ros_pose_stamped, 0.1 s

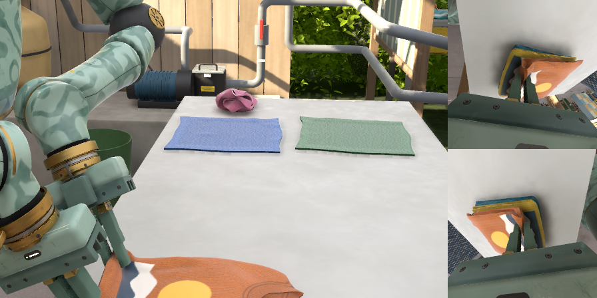R 354 -79 880, 37 25 -90, -88 -23 -42, 7. L 317 28 884, 49 -14 -86, 82 41 40, 7. Base. Camera 696 -551 1269, -35 88 -33, 93 37 0
right_pose: {position: {x: 0.3540, y: -0.0789, z: 0.8799}, orientation: {x: -0.781, y: 0.582, z: -0.076, w: 0.214}}
right_gripper: {position: 0.0072}
left_pose: {position: {x: 0.3175, y: 0.0284, z: 0.8841}, orientation: {x: 0.537, y: 0.802, z: 0.080, w: 0.250}}
left_gripper: {position: 0.0070}
base: {forward: 0.0000, left: 0.0000, turn_left: 0.000}

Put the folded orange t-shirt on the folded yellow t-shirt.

right_pose: {position: {x: 0.3432, y: -0.0825, z: 0.8767}, orientation: {x: -0.781, y: 0.582, z: -0.077, w: 0.214}}
right_gripper: {position: 0.0067}
left_pose: {position: {x: 0.3062, y: 0.0261, z: 0.8810}, orientation: {x: 0.540, y: 0.800, z: 0.080, w: 0.250}}
left_gripper: {position: 0.0043}
